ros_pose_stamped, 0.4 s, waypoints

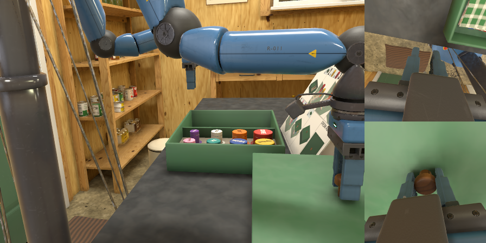R 294 -633 98, 0 0 -100, -70 -71 0, 35. L 487 113 167, 0 0 -100, -70 -72 0, 22. Base. Camera -184 -886 357, 51 82 -27, 84 -54 -5
right_pose: {position: {x: 0.2938, y: -0.6326, z: 0.0983}, orientation: {x: 0.926, y: -0.378, z: 0.000, w: 0.001}}
right_gripper: {position: 0.0352}
left_pose: {position: {x: 0.4870, y: 0.1126, z: 0.1674}, orientation: {x: -0.926, y: 0.377, z: -0.001, w: 0.001}}
left_gripper: {position: 0.0221}
base: {forward: 0.0000, left: 0.0000, turn_left: 0.000}

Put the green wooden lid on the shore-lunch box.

right_pose: {position: {x: 0.2926, y: -0.6335, z: 0.1396}, orientation: {x: 0.926, y: -0.378, z: 0.000, w: 0.001}}
right_gripper: {position: 0.0256}
left_pose: {position: {x: 0.4869, y: 0.1126, z: 0.1674}, orientation: {x: -0.926, y: 0.377, z: -0.001, w: 0.001}}
base: {forward: 0.0001, left: 0.0000, turn_left: 0.000}
